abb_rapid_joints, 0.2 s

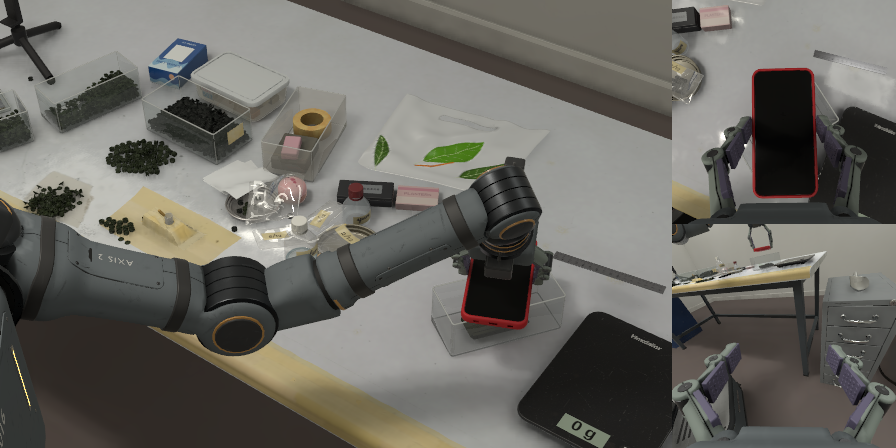R joints 4 43 63 125 -83 86, 484 -333 713, 38 90 -20, 89 -41 -19, 106. L joints 57 1 57 -26 -102 60, 683 328 849, 17 44 -88, 93 -36 0, 82. Torso joints 563. Camera 345 -672 1836, 9 75 -66, 99 -15 -2
T_ROB_R: MoveAbsJ [4.0,42.9,62.7,124.7,-83.4,86.3], vmax, fine, tool0;
T_ROB_R: g_MoveTo 105.9;
T_ROB_L: MoveAbsJ [56.8,1.3,57.4,-25.8,-101.7,59.9], vmax, fine, tool0;
T_ROB_L: g_MoveTo 82.2;
Set_torso [562.6];

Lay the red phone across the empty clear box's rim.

T_ROB_L: MoveAbsJ [55.8,1.3,57.1,-25.7,-100.5,60.5], vmax, fine, tool0;
T_ROB_L: g_MoveTo 71.5;
